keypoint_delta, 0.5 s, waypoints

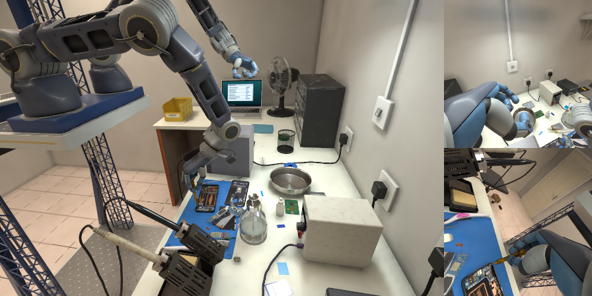R -111 416 555, -6 100 -4, -95 -7 -31, 0, tips 14 35 102, 20 48 104, 4 48 104, -9 32 49. L 71 127 786, -14 71 -69, -98 0 20, 13, tips 15 -21 90, 14 -58 91, 5 -37 62, -9 -34 55. Camera 516, -3 45 89, 100 6 0

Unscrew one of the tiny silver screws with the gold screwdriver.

R505503490486499512494498515t499509496i498495497m500494497r500500501 L500500500496500501504500500t500500500i500500500m500501500r500500500
